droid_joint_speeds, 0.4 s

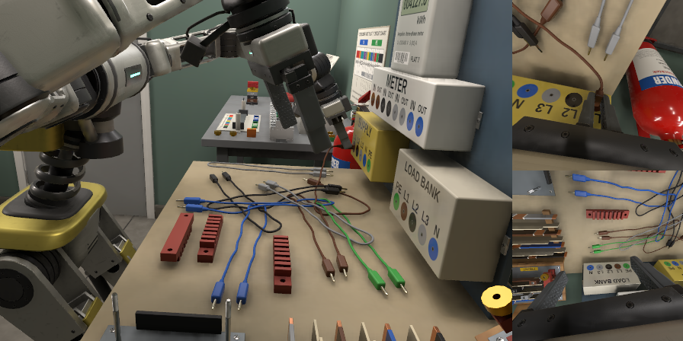R joints 114 77 -80 124 98 -95 39, 387 -294 231, 41 7 -91, -18 98 0, 110. L joints 108 40 -113 90 83 -59 49, 590 204 87, 47 -4 -88, 8 100 0, 12. Torso joints 356. Base. Camera 306 -764 334, 5 95 -32, 100 -4 4

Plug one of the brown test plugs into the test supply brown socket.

[0.00, 0.00, 0.00, 0.00, 0.00, 0.00, 0.00, 0.00, -0.01, 0.00, 0.00, -0.01, 0.01, 0.00, 0.00, 0.76, 0.000, 0.000, 0.000, 0.000]
